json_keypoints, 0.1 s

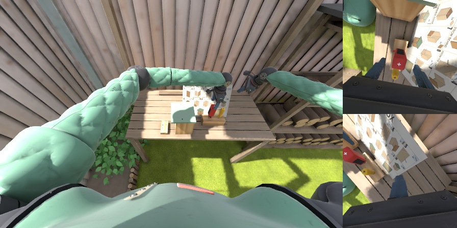R 803 -517 1064, 36 24 -90, 86 -45 22, 0. L 722 -326 1013, 0 0 -100, 100 -3 0, 75. Base. Head 0 52. Camera 141 -10 1642, 61 1 -79, 0 -100 -1
{"right": {"points": [759.7, -546.6, 1171.6, 794.6, -512.7, 1061.5, 811.8, -521.7, 1066.0]}, "left": {"points": [722.5, -326.1, 1133.2, 769.9, -327.4, 1013.0, 674.5, -324.9, 1013.3]}, "base": [0.0, 0.0, 0.000], "head": [0.000, 0.906]}

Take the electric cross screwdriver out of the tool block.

{"right": {"points": [759.6, -546.5, 1171.7, 794.5, -512.6, 1061.5, 811.8, -521.7, 1066.0]}, "left": {"points": [721.9, -328.3, 1127.4, 769.1, -329.9, 1007.2, 673.8, -326.6, 1007.6]}, "base": [0.1, -0.2, 0.000]}
